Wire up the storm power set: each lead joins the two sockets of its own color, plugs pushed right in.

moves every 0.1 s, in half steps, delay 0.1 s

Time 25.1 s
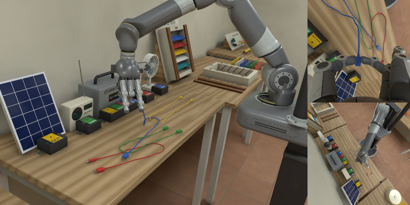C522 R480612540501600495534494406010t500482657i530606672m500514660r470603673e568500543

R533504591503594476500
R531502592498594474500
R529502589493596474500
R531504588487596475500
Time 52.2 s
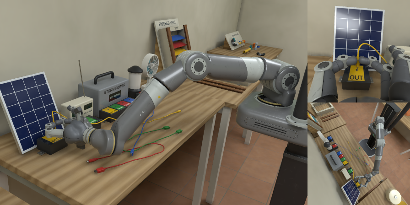C522 R414631509414505551551499586003t500484656i530594676m500510660r470595677e539563510

hold
hold
R493514504499500503500
R484528508
R481534510498500501500
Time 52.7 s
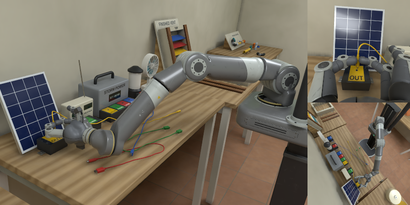C522 R413633510414505551551500586003t500484656i530594676m500510660r470595677e539567510

R483526511
R490516507
R493510504
R498506501500498500500
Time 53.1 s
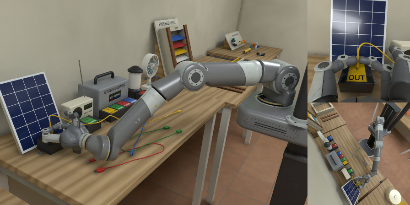C522 R410638512414505551551501586003t500484656i530594676m500510660r470595677e539573510

R502504499
hold
hold
R500508500
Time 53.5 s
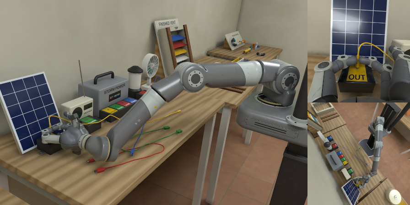C522 R410639512414505550550501586003t500484656i530594676m500510660r470595677e539573510

R501514502
R501516502
R501520502
R500520500
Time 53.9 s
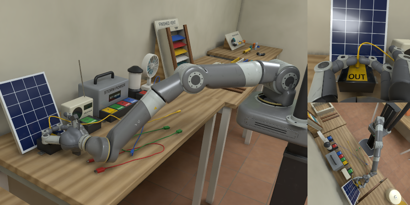C522 R409640512414504550550501586003t500484656i530594676m500510660r470595677e539575510

R500522500
hold
hold
R501526502
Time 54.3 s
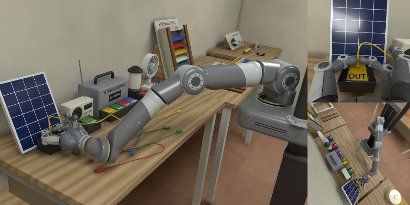C522 R409640512414504550550501587003t500484656i530594676m500510660r470595677e539576510

R501530502
Rt500521485m500465470
hold
hold
R501514502
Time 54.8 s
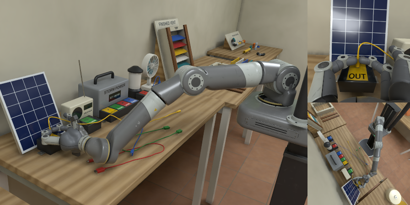C522 R409640512413504550550501587003t500484656i530594676m500510660r470595677e539577510

R501502502
R498500501
hold
hold
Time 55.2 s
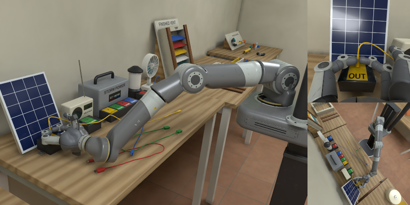C522 R409640512414505550550501587003t500484656i530594676m500510660r470595677e539575510

R498504501
R499510503
R499516503
R498522501
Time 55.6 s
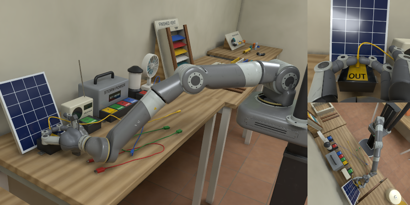C522 R409640512414504550550501587003t500484656i530594676m500510660r470595677e539576510

R500528500
R501532502
hold
R501532502
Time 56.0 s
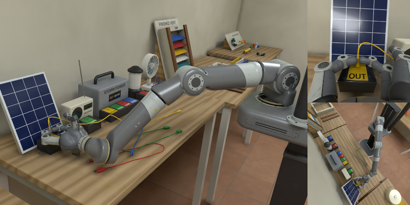C522 R409640512413503550550501587003t500484656i530594676m500510660r470595677e539577510

hold
hold
R499512503t500512493m500480487
R499502503t500501500m500499500
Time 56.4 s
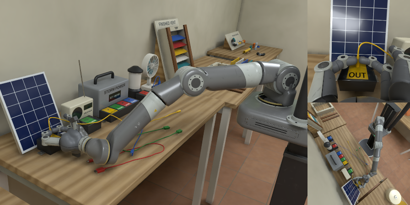C522 R409641512413504550550501587003t500484656i530594676m500510660r470595677e539577510

R498500501t500498500m500501500
R498498501t500497500m500502500
R497490504t500496500m500503500
R503480501t500492500i500509496m500509500r500508496
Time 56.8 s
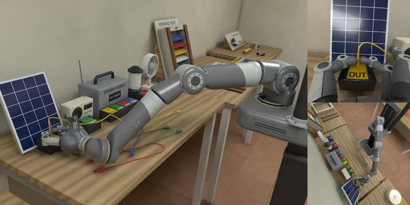C522 R409641512414505550550501587007t500482656i530594676m500512660r470595677e539575510

R523480488t500492501i500519490m500510500r500517491
R548488472t500496501i500518490m500507500r500517490
R572488457t500500501i500516490r500516489
R586482454499502498500t500498501i500513490m500503500r500512491
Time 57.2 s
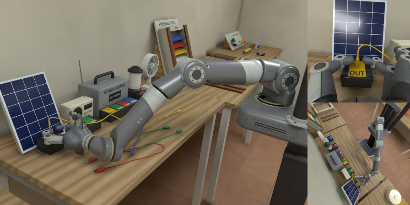C522 R416638508413505550550500587023t500475657i530611667m500521660r470610668e540564508

R590462461496502493500i500511492m500503500r500512490e513410507
R585440473492500486500i500508494m500503500e513388534
R569426497489498479500r500505496e516376568
R554420516486494474500i500501499r500503498e526374591
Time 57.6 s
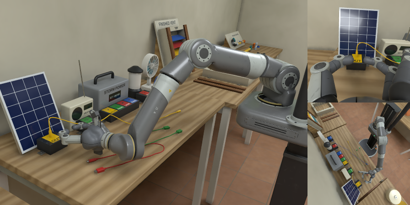C522 R435628500414513548549500587027t500474658i530624658m500524660r470622658e543541514

R545422533484490470500e542370596
R554436546483486464500i500501499
R566454556485484458500i500502498
R574472562484480454500
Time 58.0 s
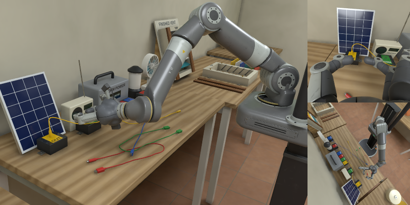C522 R447614508416539538541500591028t500473658i530623659m500524660r470625657e555514535

R575486564484478449500
R567492557486478453500i500503497
R554496546490482460500e563454559
R546498539492484464500e547472554
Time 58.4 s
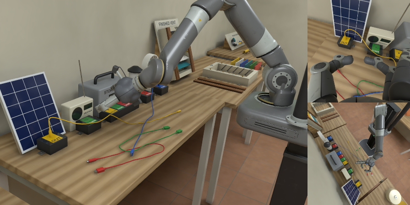C522 R462611520429568521526497597028t500473658i530622659m500524660r470625657e572498551

R545498537493482465500e537484564
R543496538496482466500e530496573
R544496540496482466500e523506574
R544498540496480463500
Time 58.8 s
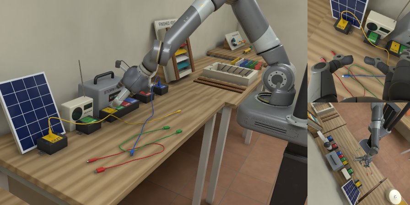C522 R471611527444582511514496599028t500473658i530622659m500524660r470625657e578496561

R555498548498476458500
R567498557500472453500
R575498564503470451500
R580498566506468452500
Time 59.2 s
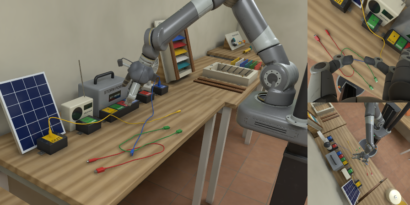C522 R486611539473596503493495600028t500473658i530622659m500524660r470625657e583501581

R587500569507466458500
R591500574508466464500
R598504577506468474500
R597512575505470484500
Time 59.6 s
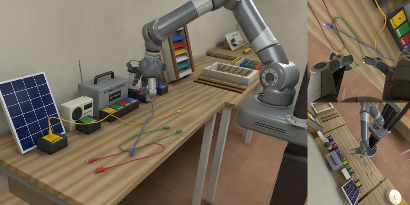C522 R506611555500600506467494594028t500473658i530622659m500524660r470625657e590501589

R592538571502474492500
R580568561501478497500
R556592545501486497500e517536550
R536600529501492497500
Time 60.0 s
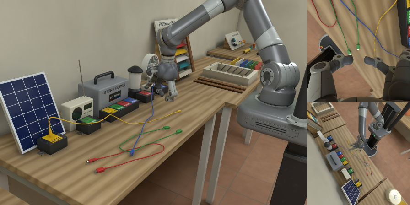C522 R525622569503600508449495586028t500473658i530622659m500524660r470625657e601504599

R523592517500496500500
R518576513
R515558510
R510542506
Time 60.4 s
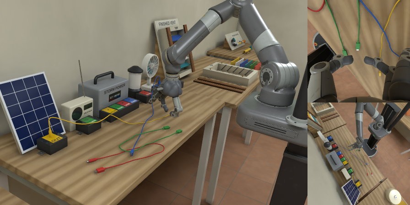C522 R530641573503600508447495585028t500473658i530622659m500524660r470625657e596513605

R506522503
hold
hold
hold
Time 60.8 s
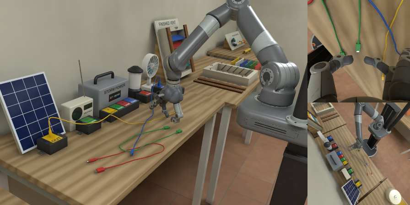C522 R531645574503600508447495585028t500473658i530622659m500524660r470625657e596514606

R487518493500496500500
R476536488500494500500
R473548487502494499500
R479548491
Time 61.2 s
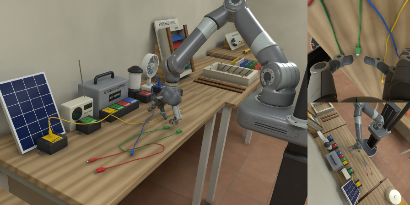C522 R528651572503600508445495583028t500473658i530622659m500524660r470625657e589519606

R490538494
R496526497e487524509
R500514500e496514509
Rt500503501i500502498m500496500
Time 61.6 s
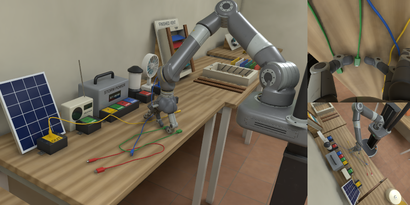C522 R526658571503600509444495583027t500474657i530622659m500524660r470625657e585524608

R499506503500500500500t500503501m500495500
Rm500495500
R499506503t500503501m500495500
Rm500495500
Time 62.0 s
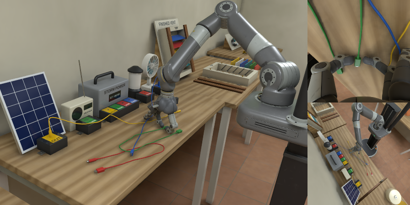C522 R525658571503600508444495583021t500476656i530621660m500520660r470625657e585524608

Rm500495500
Rt500503501m500495500
Rt500498501m500500501
Rt500507497i500501499m500487492r500498502
Rt500516492i500498501m500474482r500495505
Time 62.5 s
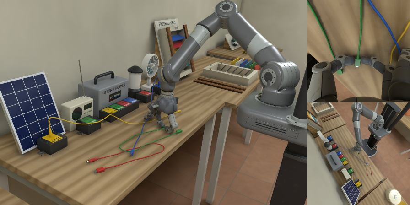C522 R525658571503600508444495583015t500478656i530621660m500515660r470625657e585524608

R501504502t500523486i500494504m500465472r500491508
R501498502t500523487i500493505m500466474r500491507
R501490502t500523487i500494505r500492506
R502482499t500523487i500495504m500464473r500492506
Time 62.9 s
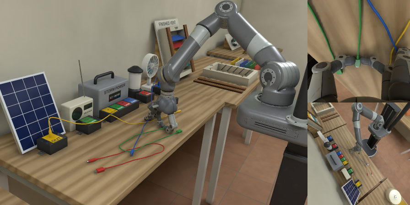C522 R525658571503600509444494583011t500480656i530613666m500514659r470616665e585523607

R502474499t500524486i500497502m500463472r500492505
R500468500t500524485i500498501m500463471r500492505
R500466500
R500468500i500497502m500462470r500494504
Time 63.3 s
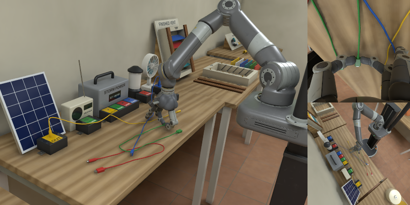C522 R525652571503600509444495583010t500481657i530608670m500514660r470606671e588519606

R500474500i500495503r500494503
R500484500
Ri500498501r500498501
Ri500498501r500497501
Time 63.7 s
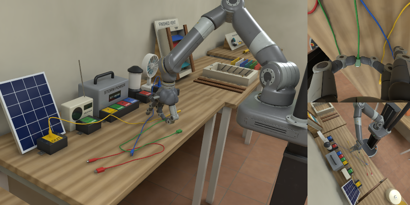C522 R525647571503600508444495583010t500481657i530604673m500514660r470600674e590517605

hold
hold
Ri500498501r500496501
R496486500
R489462497
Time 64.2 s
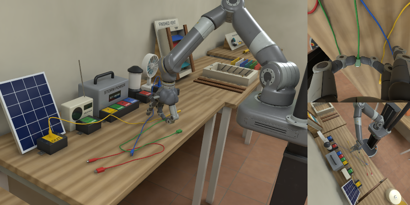C522 R525646571503600508444495583010t500481657i530602674m500514660r470595676e590516605

R481436494500508500500i500498501
R476414493500516500500
R470404491497524506500e531454472
R465400489492534515500e547454477
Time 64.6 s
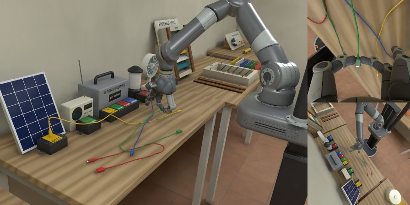C522 R521631570503600508451494587010t500481657i530600674m500514660r470594676e593510601

R455412488487540527500i500498501e551456477
R443436483486542537500e544462476
R434462478489540542500
R431484478491538548500
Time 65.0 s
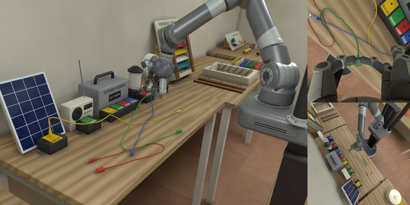C522 R510614566482598502480495598010t500481657i530599675m500514660r470594676e603500595

R441496479494532544500
R460500485497522533500
R474500489500516525500
R477502492501514522500
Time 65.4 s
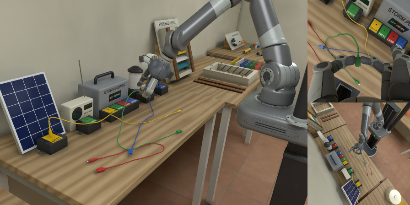C522 R498613563456590505503496600010t500481657i530599675m500514660r470594676e604492584

R477502492500512521500
R476502490501512520500
R480502492502512517500
R484502491502510517500
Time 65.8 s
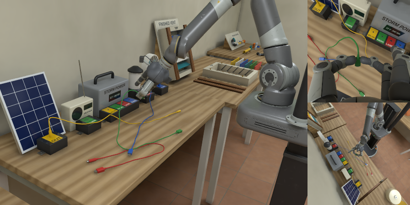C522 R492613561443582511514496599010t500481657i530599675m500514660r470594676e599487569

R483502493502510517500
R480500492502510517500e481520533
R479500491502510517500e479526541
R480500492502512517500e475526534
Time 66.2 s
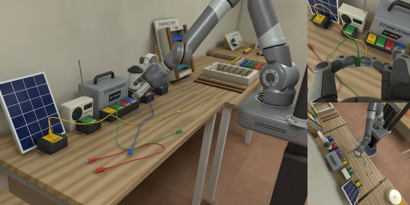C522 R488614559435574517522497598010t500481657i530599675m500514660r470594676e595490574

R475502491504514520500e463528520
R461504487509518529500e438534499
R451506481511520537500e414544483
R445504477512522539500
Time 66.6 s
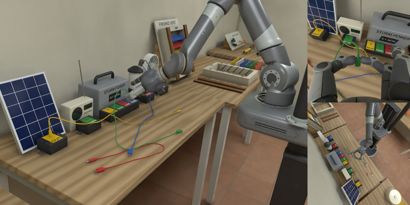C522 R479614557424558529534498594010t500481657i530599675m500514660r470594676e582498574

R443504478514522540500
R440508480518522538500
R427514478522520541500
R413520476523518542500
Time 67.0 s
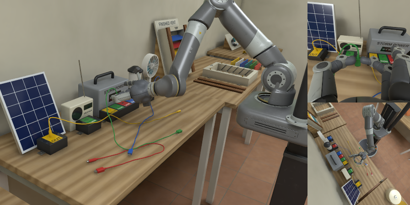C522 R465615552417530547549499587010t500481657i530599675m500514660r470594676e559515567

R406534485519512535500e405626453
R410548501516504526500
R427556516510502515500
R444554523
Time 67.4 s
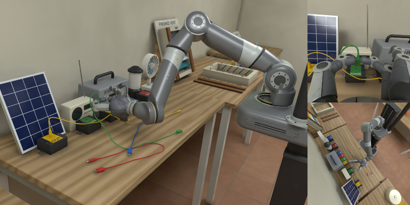C522 R446624551416508554554500584010t500481657i530599675m500514660r470594676e543539559

R459546522
R472536520
R485522515
R495508507
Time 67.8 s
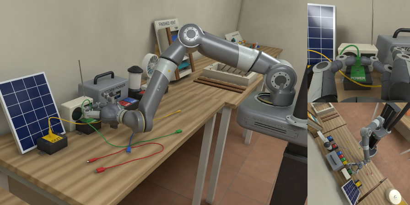C522 R439631555416507554554500584010t500481657i530599675m500514660r470594676e540548559

hold
hold
R497512504
R494524506499502498500
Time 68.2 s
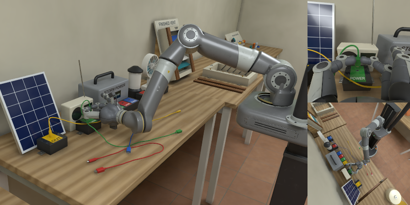C522 R439632555416507554554500584010t500481657i530599675m500514660r470594676e540548559

R492528506
R492526506500504500500
R492524506
R489518506
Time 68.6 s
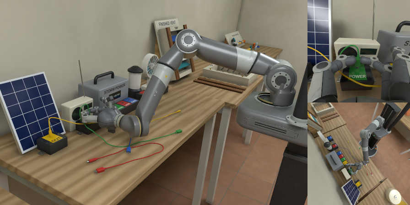C522 R437638556417508556556500583010t500481657i530599675m500514660r470594676e539553558

R492512506
R496508505
R499506503
R501508502
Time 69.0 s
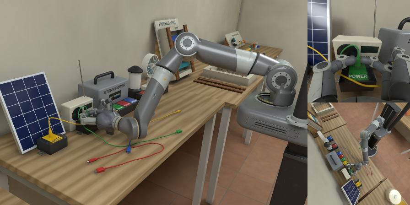C522 R436640557417508556556500583010t500481657i530599675m500514660r470594676e538556558

hold
hold
R501510502
R501516502
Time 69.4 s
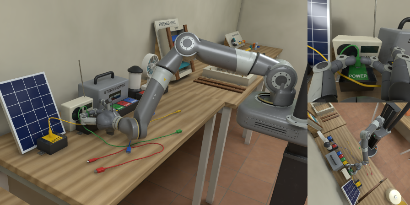C522 R436640557417508556556500583010t500481657i530599675m500514660r470594676e538556558

R501520502
R501524502
R501524502
R501526502
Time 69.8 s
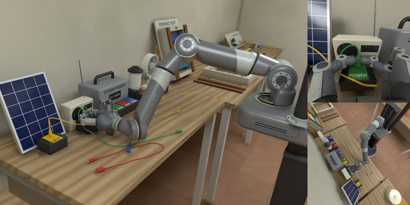C522 R436641557417507556556500583010t500481657i530599675m500514660r470594676e538557557

hold
hold
R499520503499500498500
R498516501504500495500
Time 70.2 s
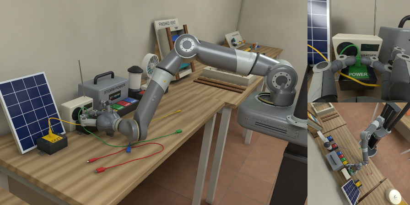C522 R436641557417507556556500583010t500481657i530599675m500514660r470594676e538558557

R496512497517500489500
R496508497520500487500t500523486i500501499m500464472r500503499
R497504499513500491500t500514493i500511493m500477485r500514494
R498502501t500502499i500520487m500497497r500519490
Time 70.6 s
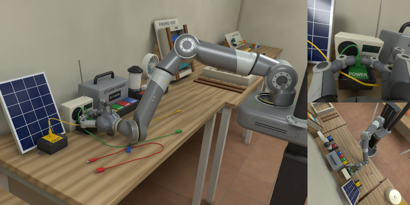C522 R436641556417507556555487583010t500481657i530600674m500514660r470598675e538557555

Rt500496501i500522485m500507500r500522487
R501496502497498504500t500496501i500517488m500508500r500516489
R506480503488490511500t500495501i500510492m500507500r500513489
R509472504485488515500m500504500r500508493
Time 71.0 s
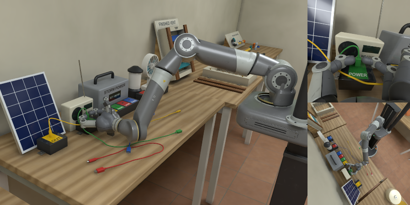C522 R436640556416506553553492585021t500477658i530623658m500521660r470621661e538555557

R506482503m500501500
R502496499499498503500t500500501m500499500
Rt500501500r500504496
R500500500t500506500m500495500r500503497
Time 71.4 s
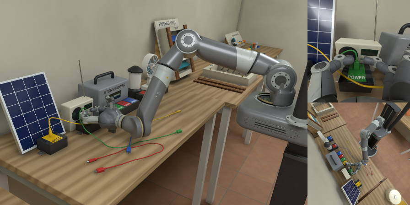C522 R437637557414504550550497586023t500476658i530625657m500522660r470622659e539553559

Rm500495500
Rm500495500
Rt500503500m500495500r500503497
Rt500503500m500495500
